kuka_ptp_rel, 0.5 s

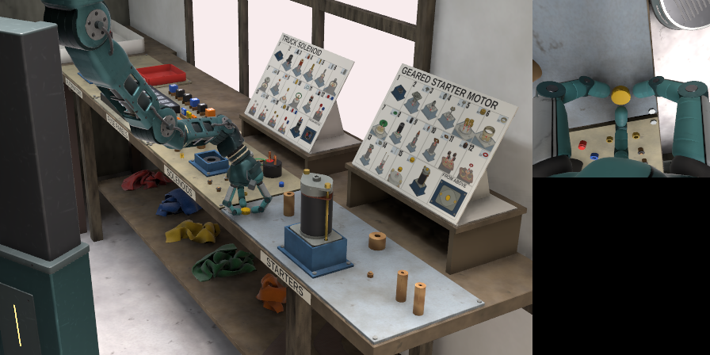R joints 3 30 46 -41 -69 -95, 548 -91 3, 0 0 -100, -26 97 0, 34, tips 0 -25 136, 22 13 136, -22 13 137. Torso joints 827. Base. Camera -1070 -1146 951, 78 48 -40, 52 -85 0

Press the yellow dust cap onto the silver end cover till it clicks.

PTP_REL {A1 0.00, A2 0.07, A3 -0.26, A4 -0.05, A5 0.14, A6 0.13}
GRIP(21.5)
SET_thumb({thumb_x 0.0, thumb_y 7.3, thumb_z 0.0})
SET_index({index_x -5.4, index_y -3.2, index_z 0.1})
SET_middle({middle_x 5.5, middle_y -3.9, middle_z 0.1})
